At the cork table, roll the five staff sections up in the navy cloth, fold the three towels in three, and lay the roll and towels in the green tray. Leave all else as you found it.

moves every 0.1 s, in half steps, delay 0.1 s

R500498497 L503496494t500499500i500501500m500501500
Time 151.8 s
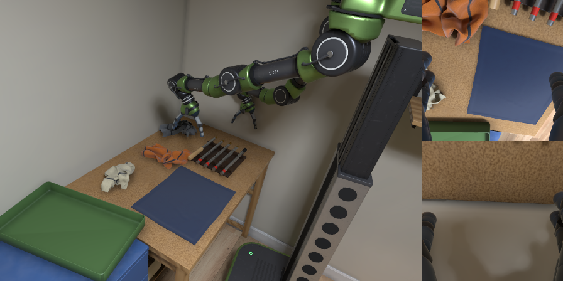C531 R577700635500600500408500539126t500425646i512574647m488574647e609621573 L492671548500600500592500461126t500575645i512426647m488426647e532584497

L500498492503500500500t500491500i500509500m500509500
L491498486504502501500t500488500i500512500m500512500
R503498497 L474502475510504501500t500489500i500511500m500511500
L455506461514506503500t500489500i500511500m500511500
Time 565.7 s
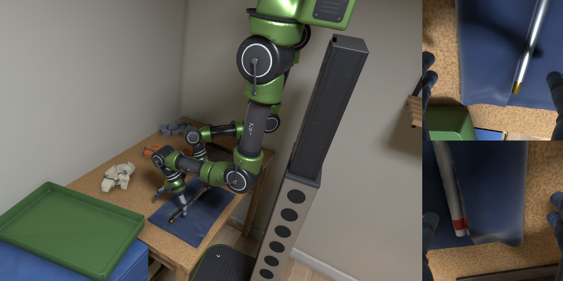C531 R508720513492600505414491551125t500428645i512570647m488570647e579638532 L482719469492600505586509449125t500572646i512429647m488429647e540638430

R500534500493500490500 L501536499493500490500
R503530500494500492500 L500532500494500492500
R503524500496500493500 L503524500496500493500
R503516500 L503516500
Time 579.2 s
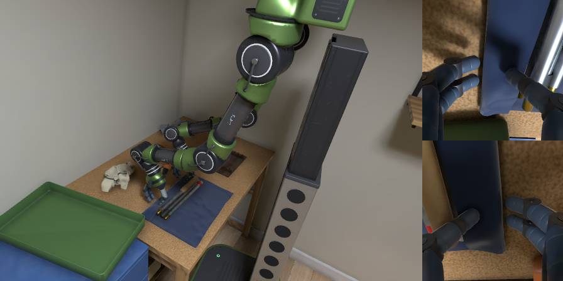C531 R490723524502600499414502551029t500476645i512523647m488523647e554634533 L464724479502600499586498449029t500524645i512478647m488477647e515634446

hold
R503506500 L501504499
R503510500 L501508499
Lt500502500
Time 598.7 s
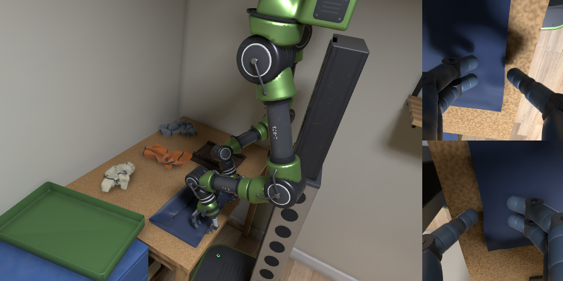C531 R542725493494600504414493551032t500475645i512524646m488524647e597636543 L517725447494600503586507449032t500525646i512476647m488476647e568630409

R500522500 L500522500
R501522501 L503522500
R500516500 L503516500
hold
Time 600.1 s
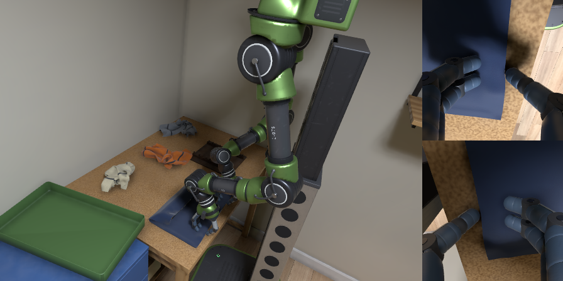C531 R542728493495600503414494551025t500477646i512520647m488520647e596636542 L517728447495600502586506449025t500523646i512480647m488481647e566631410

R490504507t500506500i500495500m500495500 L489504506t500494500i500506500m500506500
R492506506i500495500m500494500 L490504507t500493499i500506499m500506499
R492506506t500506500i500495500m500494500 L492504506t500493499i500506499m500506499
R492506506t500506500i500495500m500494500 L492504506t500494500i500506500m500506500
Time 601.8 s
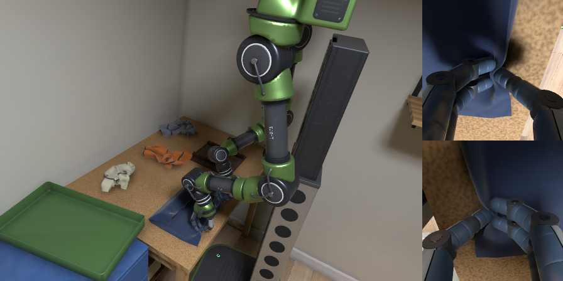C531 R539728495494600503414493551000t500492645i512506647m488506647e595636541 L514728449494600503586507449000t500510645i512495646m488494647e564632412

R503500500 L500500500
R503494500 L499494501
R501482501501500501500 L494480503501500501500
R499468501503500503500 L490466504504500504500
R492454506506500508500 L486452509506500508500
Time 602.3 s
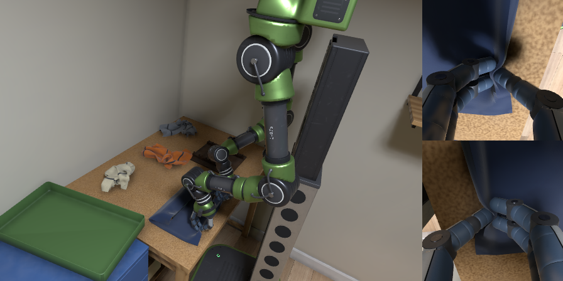C531 R539726495494600504414492551000t500492645i512506647m488506647e596636542 L513726450493600504586508449000t500510645i512495646m488495647e565631411

R484444510507502513500 L480446511507500513500
R476442516509500517500 L473444516509500514500
R469444520510500516500 L469444517509500517500
R463448523511500517500 L465448521509500517500
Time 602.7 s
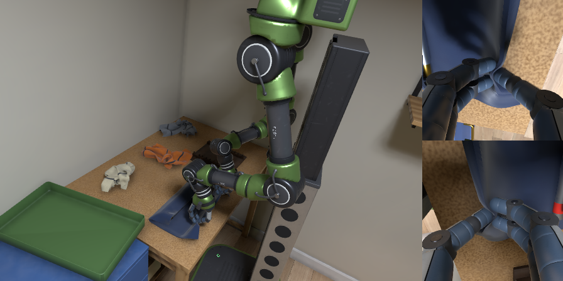C531 R536717497486599508415484550000t500492645i512506647m488506647e599635544 L510717452487599508585515449000t500509645i512495646m488494647e567630409

R459452524511500517500 L462450524510500518500
R458456526510500516500 L458456526511500517500
R456460527510500516500 L455460526510500516500
R452466529509500514500 L452466529509500514500
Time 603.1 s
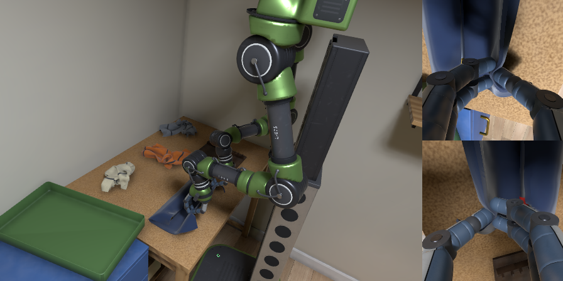C531 R528709501477596513417474549000t500492645i512506647m488506647e600635544 L503709456477596514583527451000t500509645i512495647m488494647e569629408

R449472531507500513500 L446470531507500513500
R445478533506500511500 L445478533506500511500
R444484534507500510500 L444484534506500508500
R444490534 L444492534
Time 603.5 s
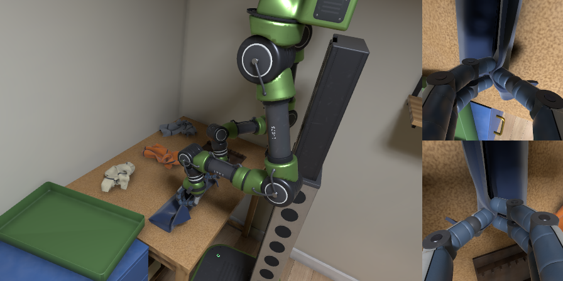C531 R519704507470594517419466548000t500492645i512506647m488506647e600635542 L494704461470594518581535452000t500509645i512495647m488494647e566631411

R442498536501500501500 L441498534501500501500
R442504536 L441504534499500499500
R442510536499500496500 L441508534497500497500
R444516534496500493500 L444516534496500493500
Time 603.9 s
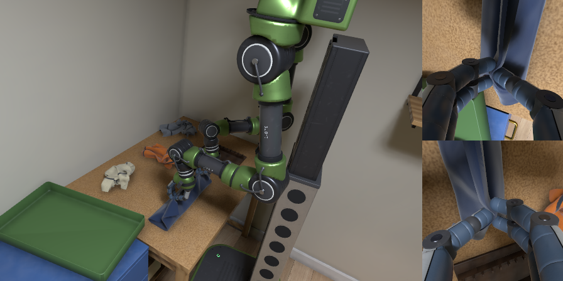C531 R508704514470594518419465548000t500492645i512506647m488506647e593637536 L482704468470594518580535452000t500509645i512495647m488494647e556635419

R445520533494500489500 L445522533491500489500
R449528531491500486500 L449530531490500484500
R452536529491500483500 L452536529489500483500
R458546526489500480500 L458544526489500480500
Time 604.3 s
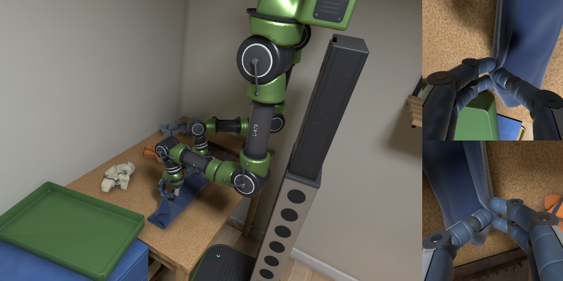C531 R500708518476596514417472549000t500492645i512506647m488506647e585638533 L474708473476596514582528451000t500509645i512495647m488494647e546637425

R462552521487500479500 L462550521487500479500
R470550519487500479500 L472548517487500479500
R480544514487500479500 L479544513487500479500
R489534509490500482500 L489534509491500483500
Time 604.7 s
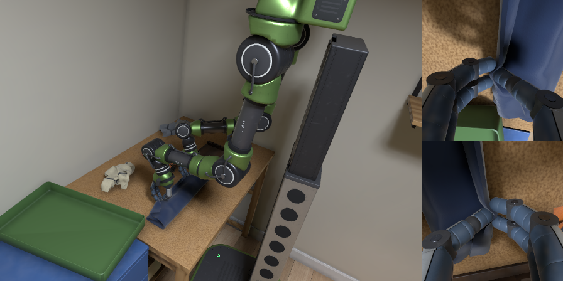C531 R493718522490599506414488550000t500492645i512506647m488506647e567637532 L468718477490599506585512449000t500509645i512495646m488495647e528637437

R496524504493502487500 L494524506493500487500
R499512501
hold
L501500499
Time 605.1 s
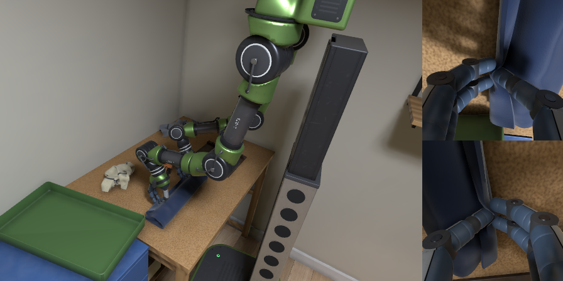C531 R492721523496600503414495551000t500492645i512506647m488506647e562636532 L467721478495600503586505449000t500509645i512495646m488495647e523636440

hold
hold
hold
hold
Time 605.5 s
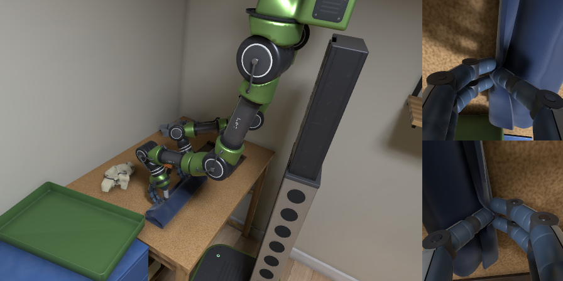C531 R492721523495600503414495551000t500492645i512506647m488506647e561636532 L467721477495600503586505449000t500509645i512495646m488495647e523636441

hold
hold
R501502501 L500500500
R499504501 L497502503499500499500
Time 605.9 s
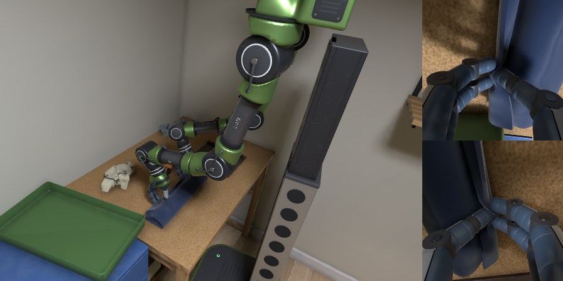C531 R492721523495600503414495551000t500492645i512506647m488506647e561636532 L467721477495600503586505449000t500509645i512495646m488495647e523636441

R494508506499500499500 L493506504
R490510507 L490510507
R490510507499498496500 L490510507499500499500
R493508504 L492508506
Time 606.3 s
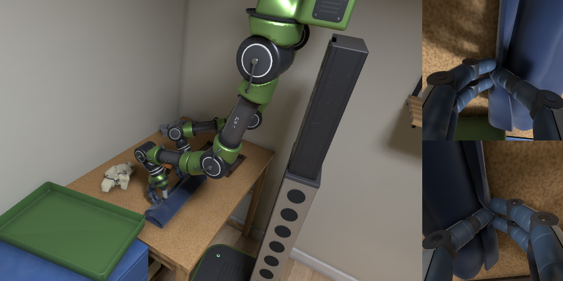C531 R491723524496600502414496551000t500492645i512506647m488506647e558635532 L465723479496600502586504449000t500509645i512495646m488495647e520635443

hold
R501500501500500500500
hold
hold
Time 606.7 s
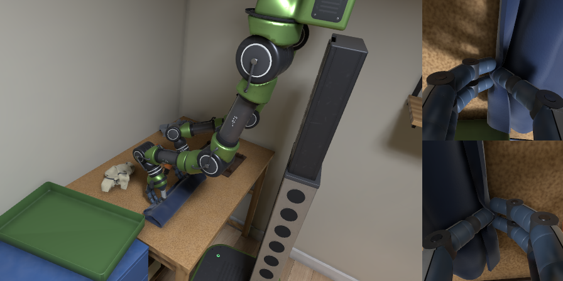C531 R490723524497600502414497551000t500492645i512505647m488506647e557635532 L464723479497600502586504449000t500509645i512495646m488495647e519635443

R503500500
hold
hold
R499500501t500518490i500484492m500484492 L499500501t500482490i500515492m500516492
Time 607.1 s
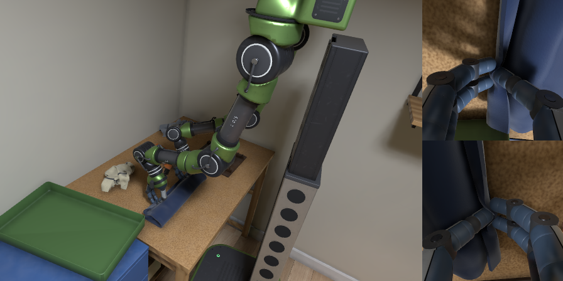C531 R490723524497600502414497551000t500492645i512506647m488506647e557635532 L464723479497600502586504449000t500509645i512495646m488495647e519635443

R494500503t500507495i500495496m500495496 L494500503t500492495i500504496m500505496
R489500509t500493499i500509499m500508499 L487500507t500506499i500491499m500491499
R482502513t500487501i500514500m500514500 L482500510t500512501i500486501m500486500
R476506516501500501500t500486502i500515501m500515501 L477504514t500513502i500485501m500485501
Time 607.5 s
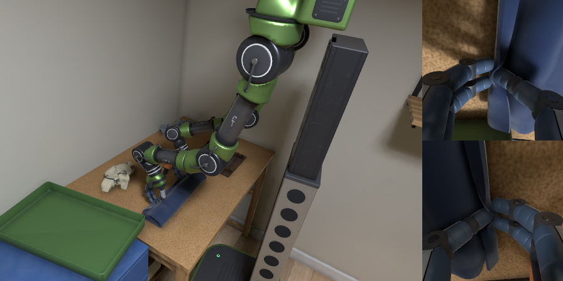C531 R488724525497600502414497551008t500486644i512512646m488512646e554634533 L462724480497600502586504449009t500514644i512488646m488488646e516634445

R473510516i500509501m500510501 L475510517501500501500i500491501m500491501
R473514516501500504500t500497500i500503500m500504500 L473514519t500503500i500497500m500497500
R473516516501500504500 L473516516503500503500
R473514516503500506500t500501500m500499500 L473514516503500506500t500499500
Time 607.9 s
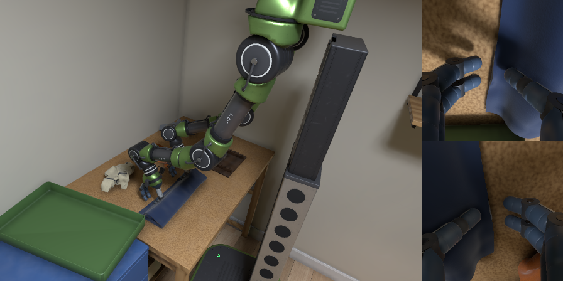C531 R484726528496600502414496551025t500478645i512520647m488521647e550633533 L458726483496600502586504449025t500522645i512480647m488480647e512633447

R472510517 L472510517
R475506517501500504500 L473506516501500504500
R476500516501500504500 L476502516503500503500
R482500513 L483500511503500503500
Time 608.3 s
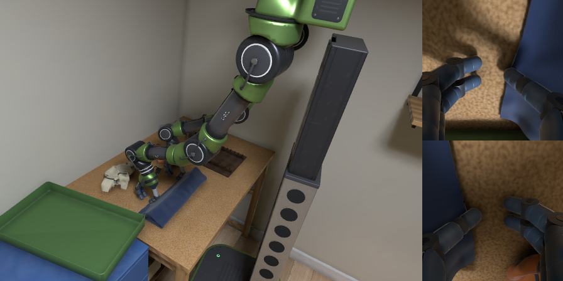C531 R479728531494600504414493551024t500479645i512520646m488520647e543630534 L453728486494600504586507449024t500521645i512480647m488480647e505629452

R487498507 L489498509
R494498503501500501500
hold
hold
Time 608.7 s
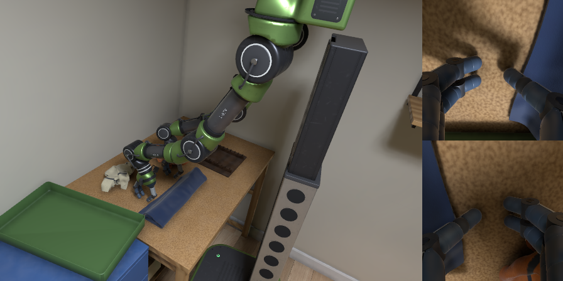C531 R477728532493600504414492551024t500479645i512520646m488520647e542629535 L451728487493600504586508449024t500521645i512480647m488480647e504629453

hold
hold
hold
R503494500t500492500i500509500m500509500 L500494500t500509500i500492500m500491500
R501488499t500483500i500517500m500517500 L501488501t500517500i500483500m500483500
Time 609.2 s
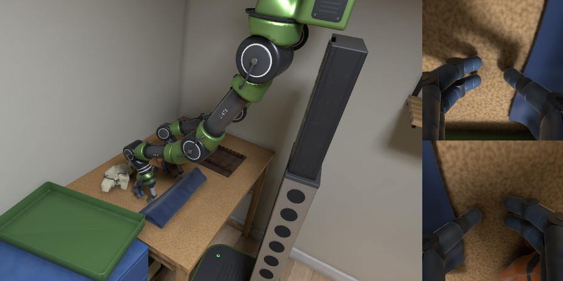C531 R477728532493600504414491551025t500478645i512520646m488520647e542629535 L451728487493600504586508449025t500521645i512480647m488480647e504629453

R503478497501500501500t500476500i500524500m500524500 L503476503500500503500t500524500i500476500m500476500
R503468497503500503500t500474500i500526500m500527500 L504466504501500504500t500526500i500473500m500474500
R506458494503500506500t500475500i500526500m500526500 L504458501503500506500t500525500i500474500m500474500
R507452493504500507500m500517499 L507454499504500507500
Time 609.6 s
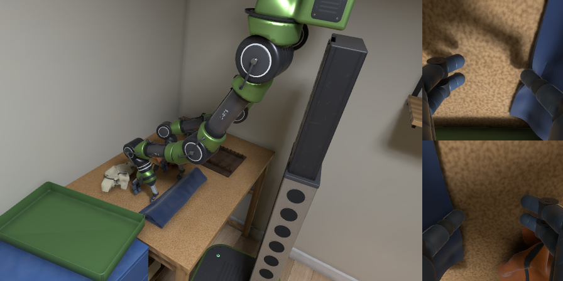C531 R477725532492600505414491551071t500455646i512543647m488543647e544630534 L451725487492600505585510449071t500545646i512457647m488457647e506630451

R516450490506500508500 L516450493506500508500m500491499
R524450487506500511500 L524450487507500510500
R532454481507500513500 L535454481507500513500
R538462479507500513500 L538462479509500514500
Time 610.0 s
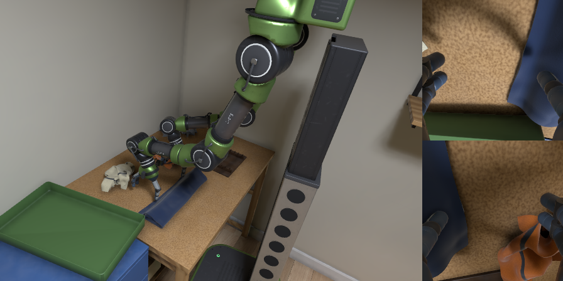C531 R478716530487599508415485550104t500439646i512560647m488560647e554634533 L452716487487599508585515449104t500561646i512440647m488440647e514633446

R542472477507500510500 L542472477507500513500
R542484477504500507500 L541482476506500508500
R544490476 L542490474503500506500
R544494473501500504500 L545494474
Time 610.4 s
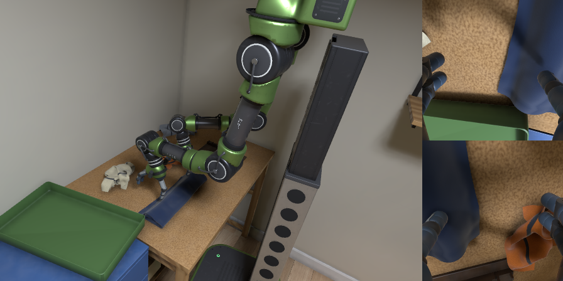C531 R485711527481597512416477550104t500439646i512561647m488560646e566636532 L459711483480597512584523450105t500561646i512440647m488440646e526637438

R548494471 L548496471501500504500
R551496471 L552496470
R551498471501500501500 L552496470
R549500473 L548498471
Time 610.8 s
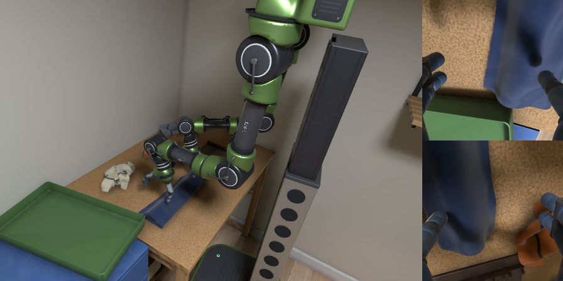C531 R492710522479597513417476549104t500439646i512561647m488560646e574637532 L467710478478597513583526450105t500561646i512440647m488440646e535638432

R541506476 L541506476499500499500
R534512480 L534512480
R524512487499500499500 L524514487499500496500
R518510490 L517512491
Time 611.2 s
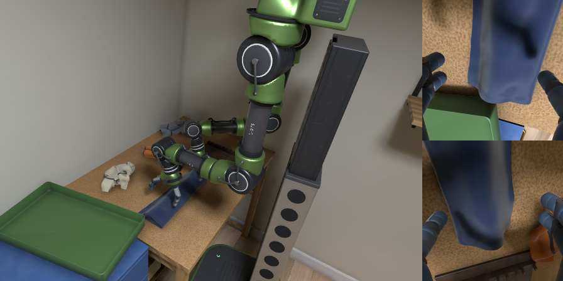C531 R500711518479597513417475549104t500439646i512561647m488560646e581638533 L474711474478597513583525450105t500561646i512440647m488440646e542637428

hold
R506502497 L506502497
hold
hold
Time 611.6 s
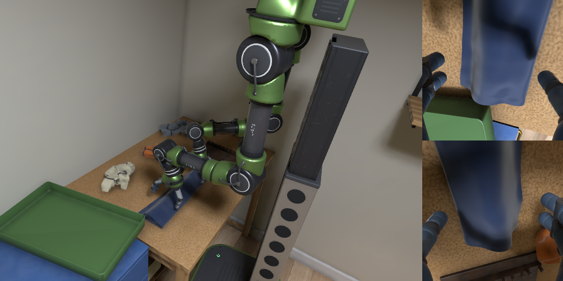C531 R502712517479597513416476549104t500439646i512561647m488560646e582638533 L476712473479597512583524450105t500561646i512440647m488440646e543637427

hold
R500504500499500499500t500498500i500501500m500502500 L500504500499500499500t500502499i500498499m500498500
R499508501497500497500 L500508500497500497500
R496518501494500492500i500501500 L500516503496500493500t500501500i500499500
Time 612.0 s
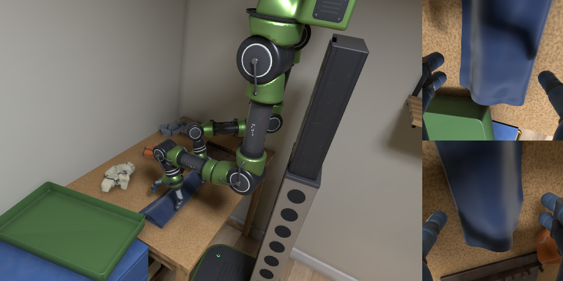C531 R502713517480597512416477549107t500437646i512561647m488561646e581638533 L476713473480597512584523450107t500563645i512438646m488438646e542637428

R496526501493500487500 L499524504493500487500
R496534501490500484500 L499534504490500484500
R497538503490500482500 L497540503490500482500
R497542503489500483500 L499542501490500482500
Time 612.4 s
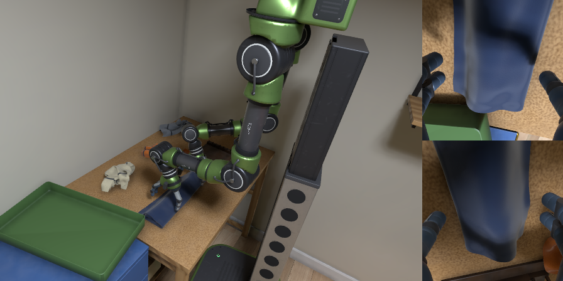C531 R501718517487599508415485550108t500437646i512562647m488562646e577638532 L476718473487599508585515449108t500563646i512438647m488438646e538638431

R499542501490500484500 L499542501490500484500
R500540500493500487500 L500540500491500486500
R500536500494500489500 L501536501493500490500
R501526499494500492500 L501526501496500493500
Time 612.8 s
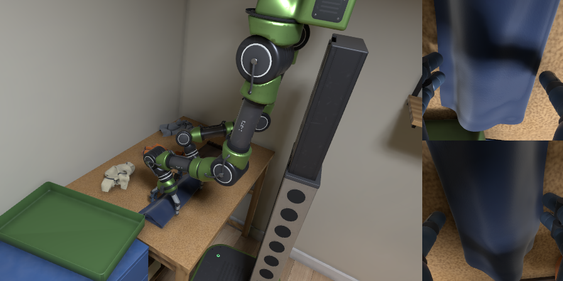C531 R500725517496600502414495551108t500437646i512562647m488562646e569637532 L475725474496600502586504449108t500563646i512438647m488438646e530637436

R503518500 L503516500497500494500
R503508500 L501508499
hold
hold
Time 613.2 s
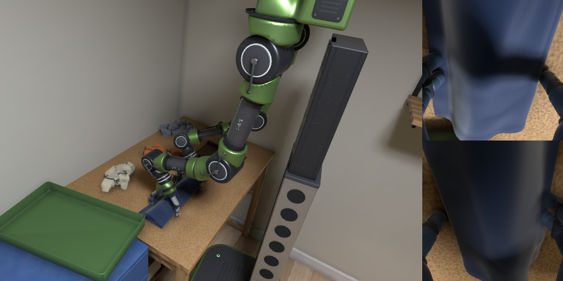C531 R501728517499600500414499551108t500437646i512562647m488562646e564636531 L475728473500600500586500449108t500563646i512438647m488438646e526637439

hold
hold
R504500499t500504500i500496500m500495500 L504498499t500495500i500505500m500506500
R506500497 L506498497
R507500496t500504500i500496500m500495500 L510500496t500495500i500505500m500506500
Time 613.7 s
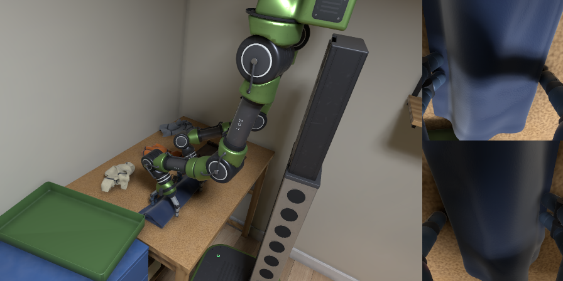C531 R501728517499600500414499551104t500439646i512560647m488560646e564636531 L475728473500600500586500449103t500561646i512440647m488440646e526637439

R507500496t500504500i500496500m500496500 L510500496t500499500i500501500m500501500
Rt500499500i500499500m500499500 Lt500493501i500505501m500506501
Rt500504501i500496501m500495501 Lt500486501i500511501m500511501
R504498499t500503500i500498500m500498500 Lt500483500i500514501m500514501
